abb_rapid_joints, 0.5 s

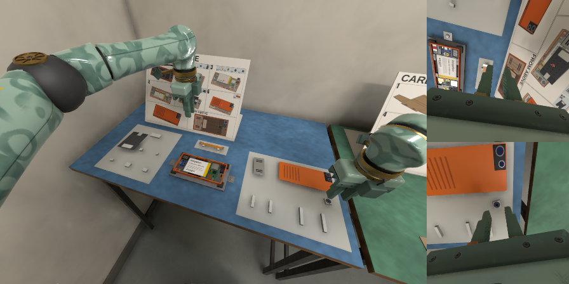R joints 126 64 -127 125 -115 87 -147, 407 -298 54, 0 0 -100, -2 -100 0, 26. L joints 108 19 -97 58 134 -110 -26, 629 157 126, -1 1 -100, 98 -18 -1, 19. Torso joints 270. Base. Head 8 46. Camera 174 11 454, 69 9 -72, 13 -99 0
T_ROB_R: MoveAbsJ [125.5,64.5,-126.6,125.3,-114.7,86.7,-146.7], vmax, fine, tool0;
T_ROB_R: g_MoveTo 26.4;
T_ROB_L: MoveAbsJ [107.9,18.6,-97.3,58.0,134.0,-109.7,-26.0], vmax, fine, tool0;
T_ROB_L: g_MoveTo 19.5;
Set_torso [270.0];
Set_base [0.0,0.0,0.0];
Set_head [7.6,45.9];

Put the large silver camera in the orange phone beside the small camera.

T_ROB_R: MoveAbsJ [121.3,63.4,-127.2,124.4,-116.8,82.9,-144.1], vmax, fine, tool0;
T_ROB_L: MoveAbsJ [107.8,18.7,-97.3,58.0,133.9,-109.6,-26.0], vmax, fine, tool0;
